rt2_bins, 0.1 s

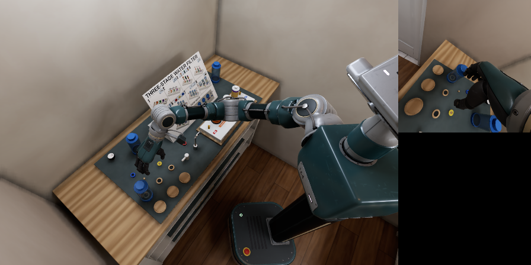R 593 -159 194, -1 0 -100, 68 73 -1, 70, tips 15 4 124, 21 89 125, 4 90 125, -12 90 121, -28 92 108. Base. Camera 429 215 954, -2 -57 -82, -100 5 0

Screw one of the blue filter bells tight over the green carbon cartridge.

0 139 141 127 129 128 143 68 128 128 128 128 128 128 128 128 128 128 128 128 128 128 128 128 128 128
